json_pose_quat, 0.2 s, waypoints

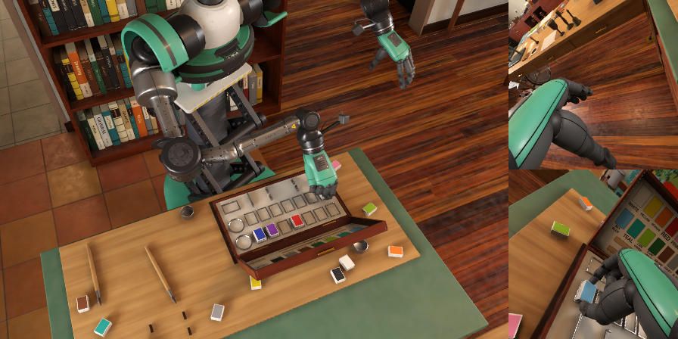R 539 -62 41, 0 4 -100, 91 -40 -1, 18, tips 15 22 125, 15 66 125, 7 45 63, -10 42 56, -22 42 51. L 448 343 148, 1 0 -100, -100 -1 -1, 96, tips 15 12 123, 21 -106 124, 4 -106 125, -13 -107 122, -28 -104 102. Base. Camera 903 -722 1075, -42 44 -79, 72 69 0
{"right": {"position": [0.539, -0.062, 0.041], "rotation": [0.015, -0.838, -0.546, -0.012], "gripper": 0.018, "thumb": [0.015, 0.022, 0.125], "index": [0.015, 0.066, 0.125], "middle": [0.007, 0.045, 0.063], "ring": [-0.010, 0.042, 0.056], "little": [-0.022, 0.042, 0.051]}, "left": {"position": [0.448, 0.343, 0.148], "rotation": [0.004, -0.709, 0.705, -0.001], "gripper": 0.096, "thumb": [0.015, 0.012, 0.123], "index": [0.021, -0.106, 0.124], "middle": [0.004, -0.106, 0.125], "ring": [-0.013, -0.107, 0.122], "little": [-0.028, -0.104, 0.102]}, "base": [0.000, 0.000, 0.000]}

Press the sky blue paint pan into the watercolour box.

{"right": {"position": [0.539, -0.063, 0.041], "gripper": 0.003, "thumb": [0.016, 0.038, 0.121], "index": [0.017, 0.052, 0.121], "little": [-0.021, 0.041, 0.052]}, "left": {"position": [0.449, 0.342, 0.149]}}
